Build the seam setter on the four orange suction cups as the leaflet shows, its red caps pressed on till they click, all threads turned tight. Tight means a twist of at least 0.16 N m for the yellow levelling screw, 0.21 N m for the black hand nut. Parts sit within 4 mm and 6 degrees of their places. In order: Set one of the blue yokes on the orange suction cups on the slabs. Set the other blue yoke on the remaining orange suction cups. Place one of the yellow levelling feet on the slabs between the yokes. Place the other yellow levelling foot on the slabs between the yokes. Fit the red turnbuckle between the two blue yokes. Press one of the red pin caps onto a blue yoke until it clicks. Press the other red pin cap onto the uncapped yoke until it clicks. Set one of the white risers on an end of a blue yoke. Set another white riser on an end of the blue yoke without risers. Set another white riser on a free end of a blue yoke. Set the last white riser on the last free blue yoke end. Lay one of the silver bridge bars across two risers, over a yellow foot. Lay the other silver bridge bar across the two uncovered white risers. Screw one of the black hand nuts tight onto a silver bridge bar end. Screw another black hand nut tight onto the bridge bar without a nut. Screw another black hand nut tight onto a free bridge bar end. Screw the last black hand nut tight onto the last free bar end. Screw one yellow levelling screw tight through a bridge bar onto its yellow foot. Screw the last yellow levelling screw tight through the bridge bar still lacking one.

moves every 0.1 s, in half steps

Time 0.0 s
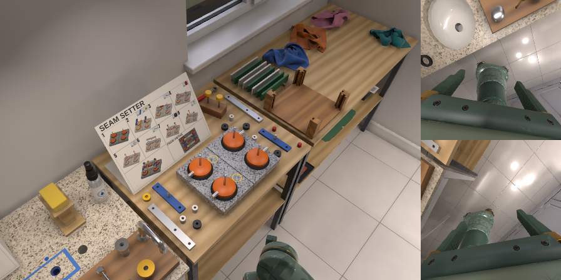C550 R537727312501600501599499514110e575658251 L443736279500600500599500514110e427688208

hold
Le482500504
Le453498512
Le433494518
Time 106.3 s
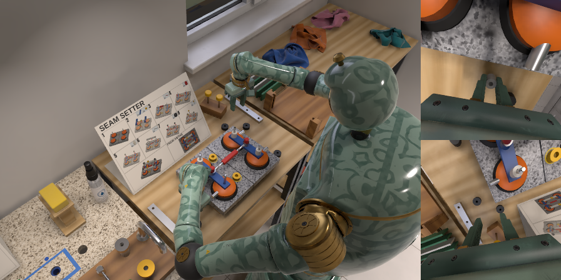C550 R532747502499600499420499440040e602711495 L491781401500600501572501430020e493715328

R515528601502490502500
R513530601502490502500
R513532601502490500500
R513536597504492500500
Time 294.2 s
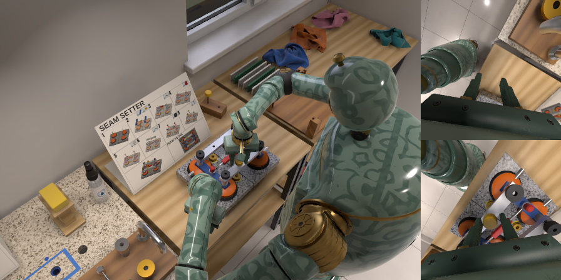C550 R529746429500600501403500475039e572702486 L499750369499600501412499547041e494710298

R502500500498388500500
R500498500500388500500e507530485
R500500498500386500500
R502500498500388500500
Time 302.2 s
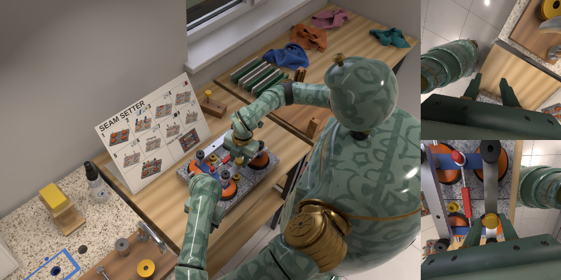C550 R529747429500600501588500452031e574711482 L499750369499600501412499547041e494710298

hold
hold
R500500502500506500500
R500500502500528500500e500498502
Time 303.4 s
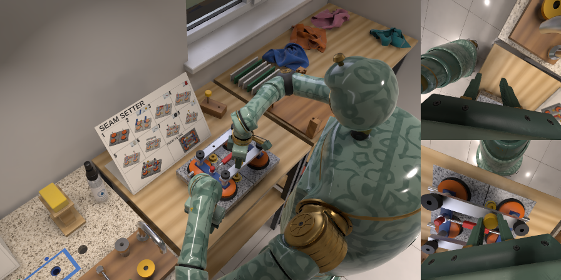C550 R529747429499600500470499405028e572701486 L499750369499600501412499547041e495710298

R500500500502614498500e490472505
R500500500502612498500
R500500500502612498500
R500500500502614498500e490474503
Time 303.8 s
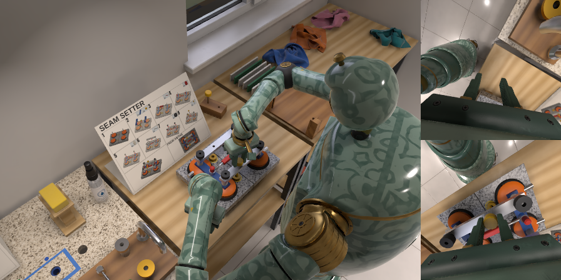C550 R529747429499600500408499460028e571695488 L499750369499600501412499547041e495710298

R500500500502612498500
R500500500502612498500
R500500500502614498500e490474501
R498500500502614498500
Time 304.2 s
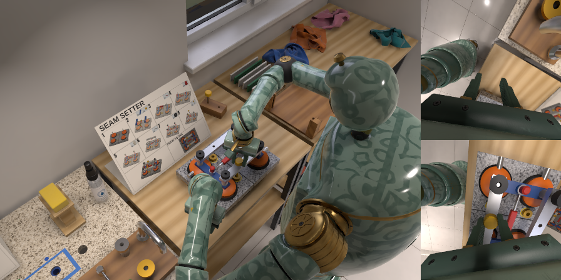C550 R529747429499600500410499543028e569690489 L499750369499600501412499547041e495710298

R498500500502612498500
R498500500502612500500e492478501
R498500500500612500500
R498500500500612500500
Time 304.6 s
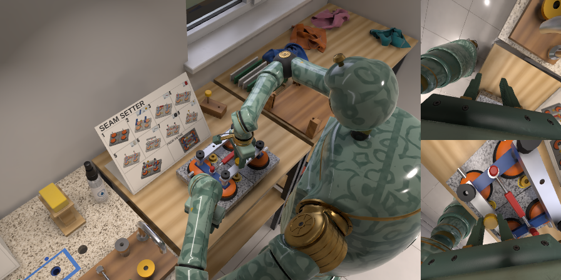C550 R529747428500600500472500596028e568684489 L499750369499600501412499547041e494710298

R498500500502612500500
R498500500502614500500e494478499
R498500502502612500500
R498500502502612500500
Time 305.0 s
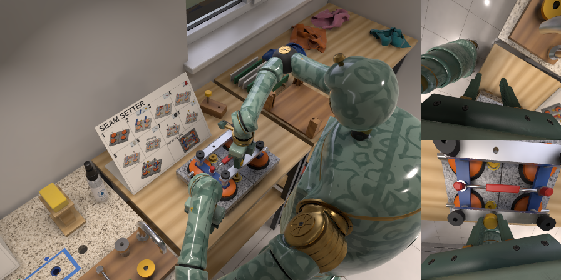C550 R529747428500600500554500584028e567679489 L499750369499600501412499547041e495710298

R498500502502608500500
R498500502502592500500
R498500502502568500500e493488495
R498498502502538500500
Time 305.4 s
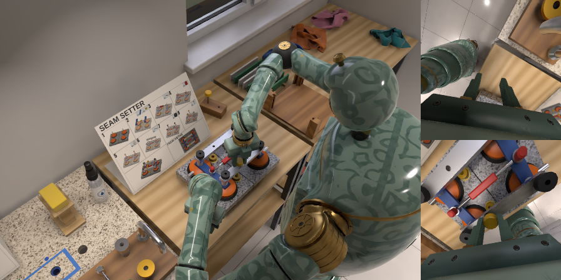C550 R529747428499600500595501531028e566675489 L499750369499600501412499547041e495710298

hold
hold
hold
R498498502502500500510
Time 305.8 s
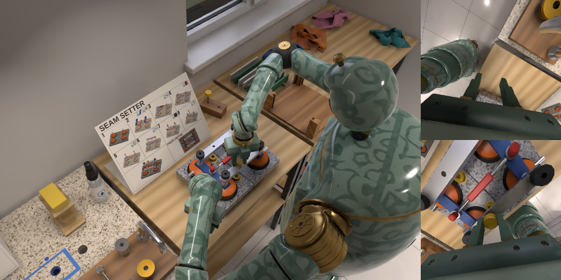C550 R529747428499600500597501525028e566675489 L499750369499600501412499547041e495710298

hold
hold
R500500500
R500500500500484500500
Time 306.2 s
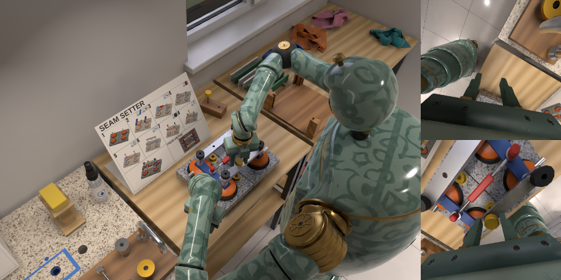C550 R529747429499600501596500527038e565674488 L499750369499600501412499547041e494710298

R502500500500460500500
R502500500500432500500
R502500500500406498500
R500498500500392498500e506528503
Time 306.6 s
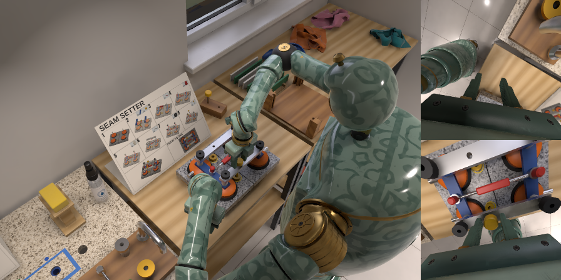C550 R529747429500600501566499575038e566677489 L499750369499600501412499547041e495710298

R500498500500388500500
R502500500500388500500
R502500498500388500500
R502500498498388500500
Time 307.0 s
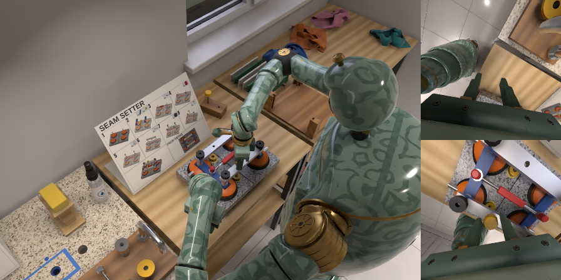C550 R529747428500600501488499599038e567682489 L499750369499600501412499547041e494710298

R500500500498388500500e508528499
R500500500500388500500
R502500500500388500500
R502500500500388500500e506526497
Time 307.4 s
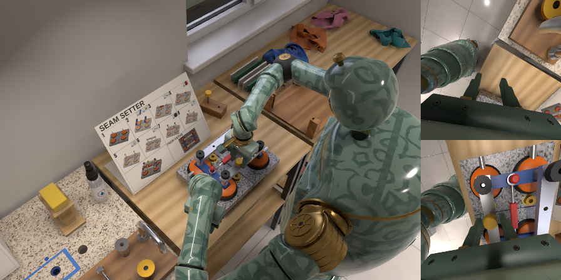C550 R529747429500600500417500556038e569688489 L499750369499600501412499547041e495710298

R500500500500388500500
R500500500500388500500
R500498498500386500500e506526495
R502498498500388500500
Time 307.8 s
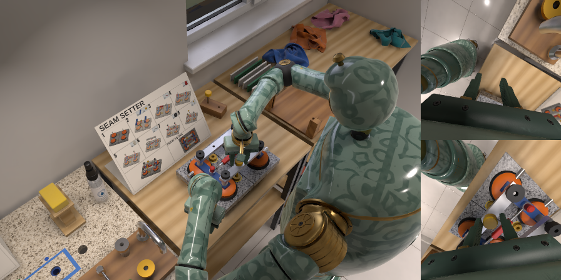C550 R529747429500600501403500475038e570693488 L499750369499600501412499547041e495710298

R502500500500388500500
R500500500498386500500e507528493
R500500500498388500500
R502500500500388500500
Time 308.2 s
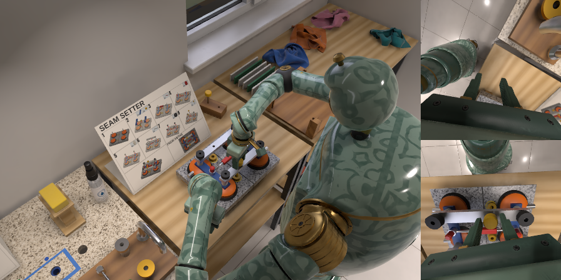C550 R529747429500600500455500411038e571699487 L499750369499600501412499547041e495710298

R502500500500388500500e507530491
R500500500500388500500
R500500500498386500500
R502498498498388500500e509530487
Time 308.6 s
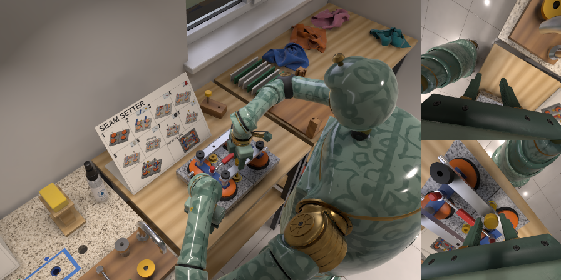C550 R529747429500600500538500407038e572705485 L499750369499600501412499547041e494710298

R502498498500388500500
R500500500500400502500
R500500500498420500500
R502500500500446500478
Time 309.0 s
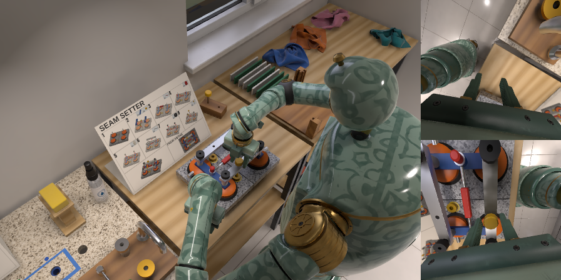C550 R529747429500600500588500452038e574710482 L499750369499600501412499547041e495710298

R500500500500476500500
hold
hold
R500500500500516500500
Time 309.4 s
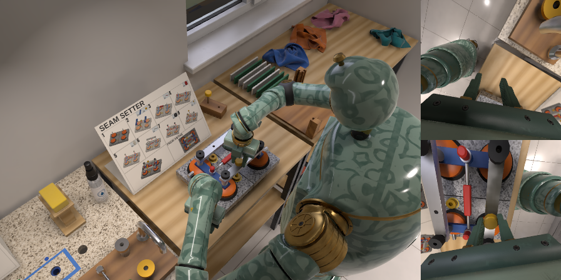C550 R529747429500600501590501456028e574711482 L499750369499600501412499547041e495710298

R500500500500540500500e498496502
R500500500500568500500
R500500500502594500500
R500500500502608500500e491472513
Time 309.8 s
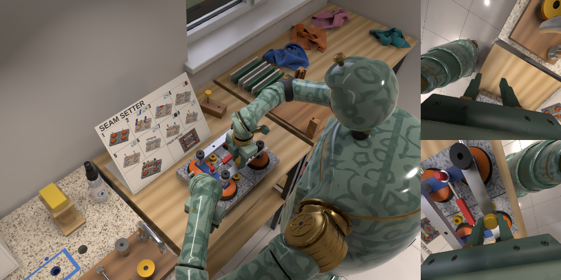C550 R529747429500600501551501414028e573707484 L499750369499600501412499547041e495710298

R500500500502612500500
R500500500502612500500
R500500500502612500500e493474509
R500500500502614500500
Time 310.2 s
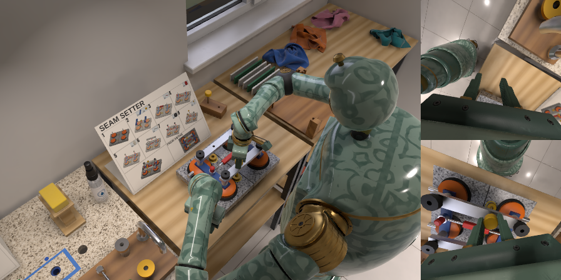C550 R529747429500600500470500405028e572702486 L499750369499600501412499547041e494710298

R500500500502612500500
R500500500502612500500e493474507
R500500500502614500500
R500500500502612500500
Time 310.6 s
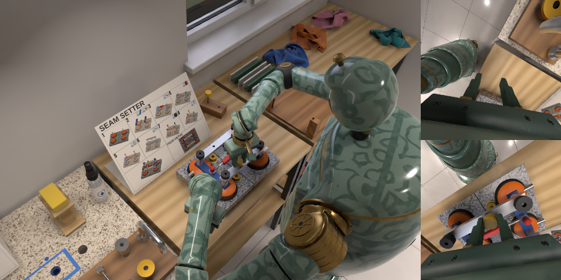C550 R529747429499600500408499460028e571696488 L499750369499600501412499547041e494710298

R500500500502612498500e490474503
R500500500502614498500
R500500500502614498500
R498500500502614498500e492476501
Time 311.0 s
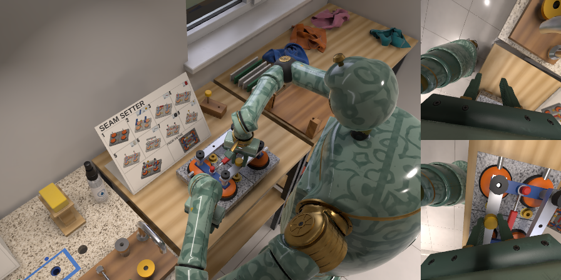C550 R529747428499600500410499543028e569690489 L499750369499600501412499547041e494710298

R498500500502612498500
R498500500502612500500
R498500500500614500500
R498500500500614500500e496482500
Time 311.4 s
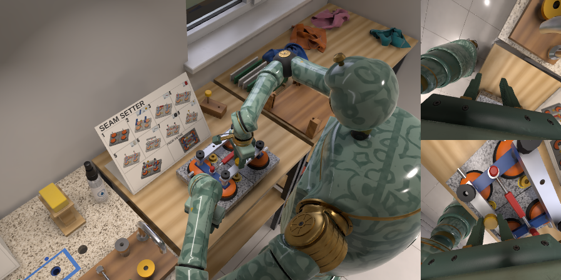C550 R529747428500600501473499596028e568684489 L499750369499600501412499547041e495710298

R498500502502612500500
R498500502500612500500
R498500502502612500500
R498500502502614500500e494478499
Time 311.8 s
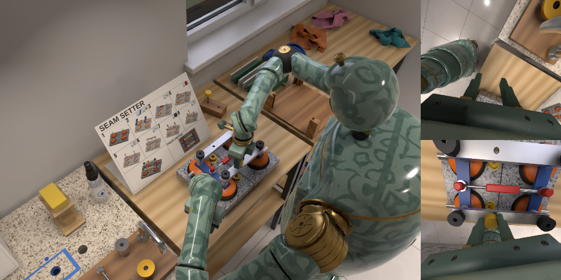C550 R529747428500600500554500584028e567679489 L499750369499600501412499547041e495710298

R498500502502614500500
R498500502502600500500
R498500502502580500500
R498500502502552500500
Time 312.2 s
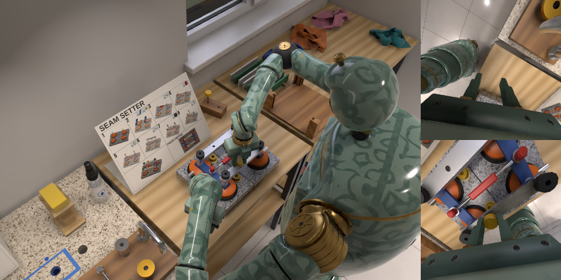C550 R529747428500600500595500532028e566675489 L499750369499600501412499547041e495710298

R498500502502524500500
hold
hold
R498500502502500500510
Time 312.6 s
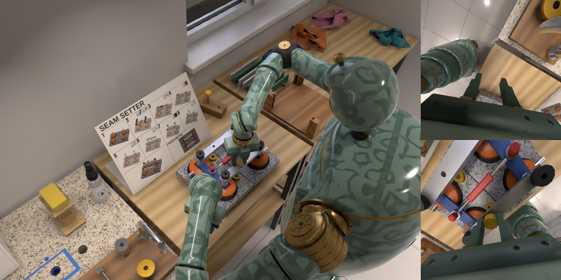C550 R529747428499600500597500525031e565674489 L499750369499600501412499547041e495710298

hold
hold
hold
R502498498500494500500
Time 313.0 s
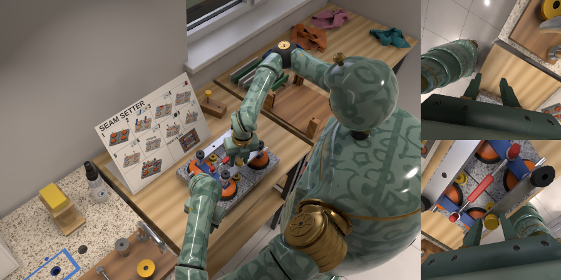C550 R529747429500600501597500526038e565674488 L499750369499600501412499547041e495710298

R502498500500472500500
R500498500500446500500e504516504
R500500500500420500500
R502500500500398500500
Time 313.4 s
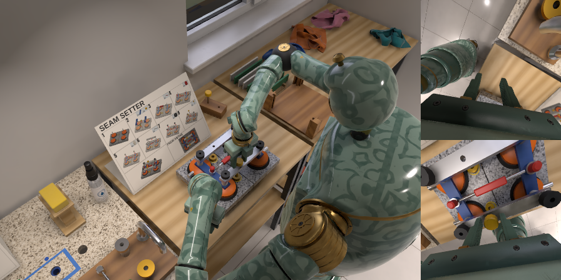C550 R529747429500600501574500567038e566677489 L499750369499600501412499547041e494710298

R502500500500388500500
R502500500500388500500e506528501
R500500500500388500500
R500500500500388498500
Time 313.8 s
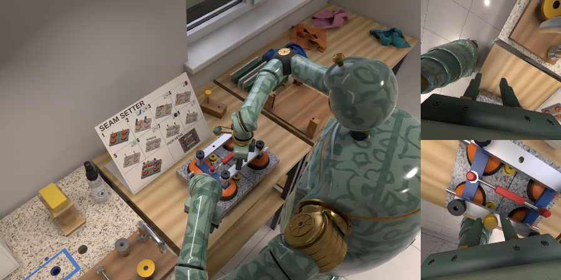C550 R529747429500600501498499600038e567682489 L499750369499600501412499547041e494710298

R500500500500388498500
R502498498498388500500e508528499
R502500498498386500500
R502500500500386500500
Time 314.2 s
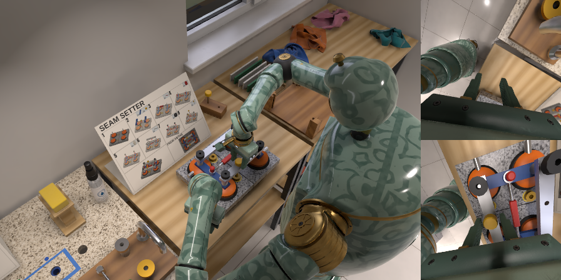C550 R529747429500600500424500565038e568687489 L499750369499600501412499547041e494710298

R500500500500388500500
R500500500500388500500e506528495
R500500500500386500500
R502498500500388500500
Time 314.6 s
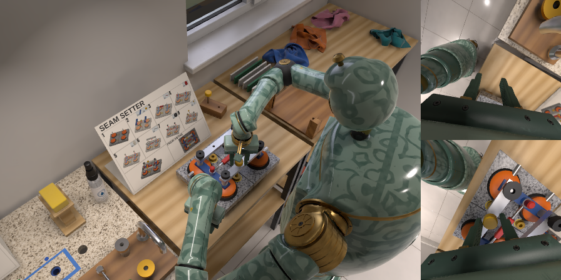C550 R529747429500600501401500485038e570693488 L499750369499600501412499547041e495710298

R502498500498388500500
R500500498498388500500e507530493
R500500500500388500500
R502500500500388500500
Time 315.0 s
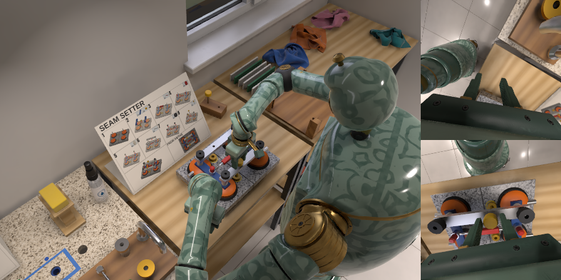C550 R529747429500600501446501416038e571698487 L499750369499600501412499547041e494710298

R502500498498388500500
R500500498498388500500e509532489
R500500500500386500500
R502500500500386500500
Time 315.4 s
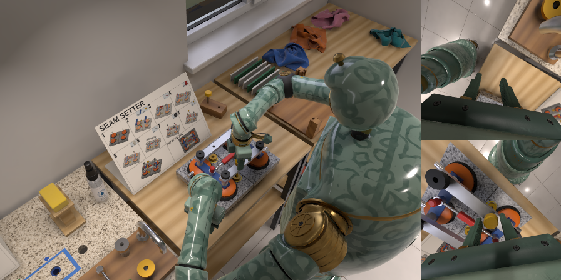C550 R529747429500600501528501404038e572704485 L499750369499600501412499547041e495710298

R502500500498388500500e509530489
R500500500498392500500
R500500500500408500500
R500498500500432500478
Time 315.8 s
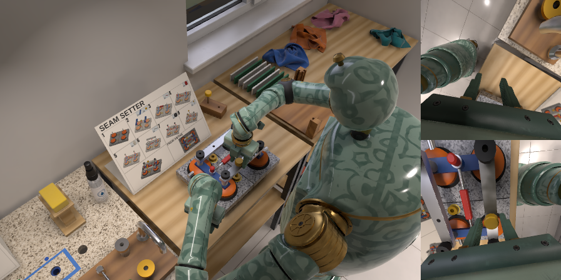C550 R529747429500600501585500448038e574709482 L499750369499600501412499547041e495710298

R502498498500462500500
hold
hold
R500500500500506502500e502506498
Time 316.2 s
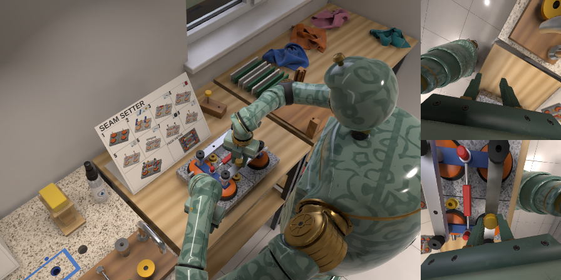C550 R529747429500600501590500457029e574710482 L499750369499600501412499547041e495710298

R500500500500526502500e502502500
R500500500500552500500
R500500500500582500500
R500500500502602500500e493476513
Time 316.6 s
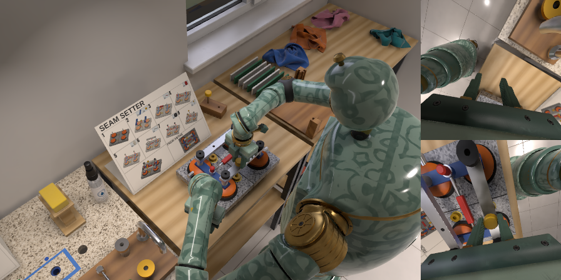C550 R529747429500600500560500420029e573708483 L499750369499600501412499547041e495710298

R500500500502610500500
R500500500502612500500
R500500500502612500500e493472511
R500500500502612500500
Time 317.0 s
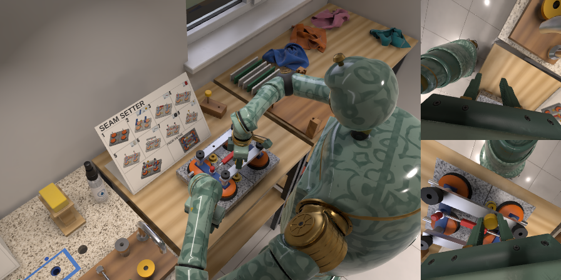C550 R529747429500600500481500402029e572702486 L499750369499600501412499547041e494710298

R500500500502612500500
R500500500502612500500e492476505
R500500500502612500500
R500500500502612498500
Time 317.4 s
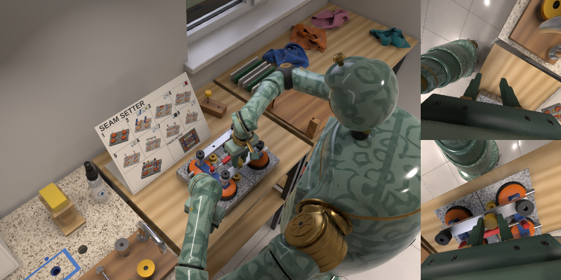C550 R529747429499600500414499450029e571697488 L499750369499600501412499547041e495710298

R500500500502612498500
R500500500502612498500e490476501
R500500500502612498500
R500500500502612498500
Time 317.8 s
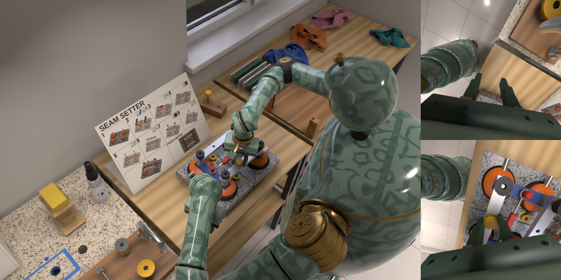C550 R529747429499600500405499531028e570691489 L499750369499600501412499547041e495710298

R498500500502612498500e490478499
R498500500502612498500
R498500500502612498500
R498500500500612500500
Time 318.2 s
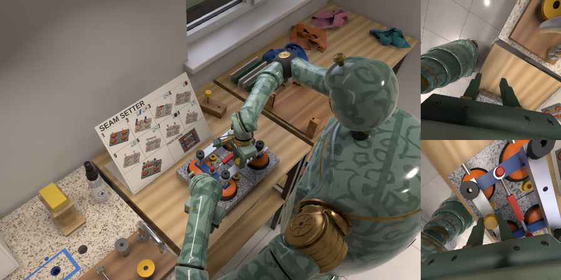C550 R529747428500600501460499592028e568685489 L499750369499600501412499547041e494710298

R498500500500612500500e496480500
R498500500500610500500
R498498500500594500500
R500498502502570500500
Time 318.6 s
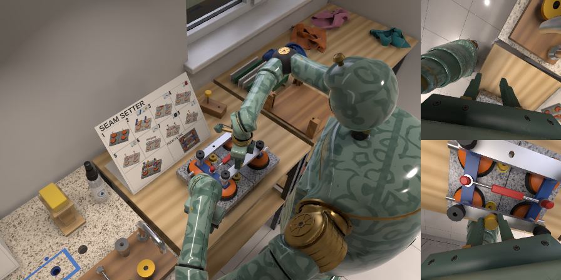C550 R529747429500600500531500595029e567681489 L499750369499600501412499547041e495710298

R500498500502540500500
R500498500
hold
hold
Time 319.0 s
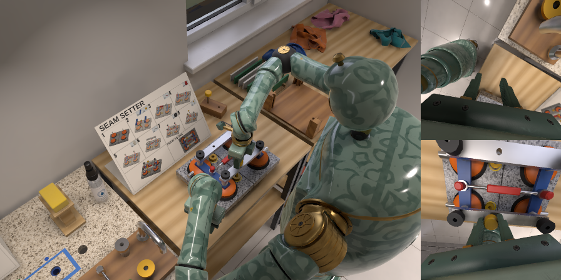C550 R529747429500600501541499591029e566679489 L499750369499600501412499547041e495710298

R500498500500534502500e502500502
R500498500500566502500
R502498500500578500500
R502500500500580500500
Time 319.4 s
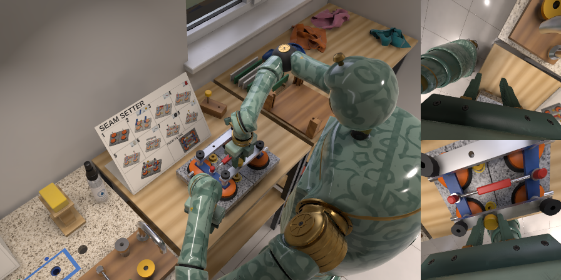C550 R529747429500600501577500564029e566678489 L499750369499600501412499547041e495710298

R500500500500580500500
R500498498500574500500
R500498498500548500500
R500498498500518500500
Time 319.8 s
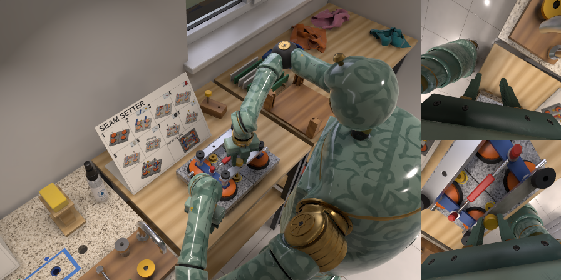C550 R529748429500600500596500527029e565674488 L499750369499600501412499547041e495710298

hold
hold
R500498500500502500511
hold
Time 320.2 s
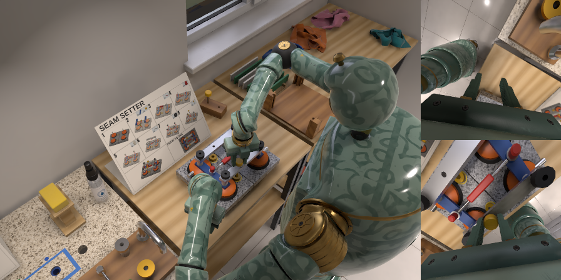C550 R529747429500600500596500526040e565674488 L499750369499600501412499547041e495710298

hold
hold
R500500500
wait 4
R502500498
hold
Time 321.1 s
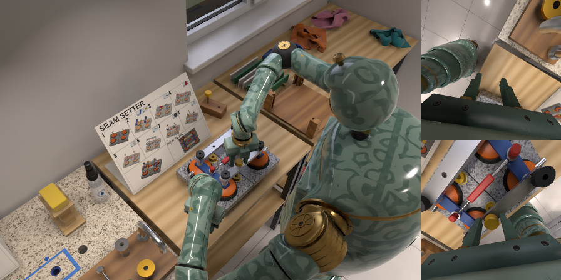C550 R529747429500600500597500526039e565674488 L499750369499600501412499547041e495710298

hold
hold
R500476500
R499454508e509474509
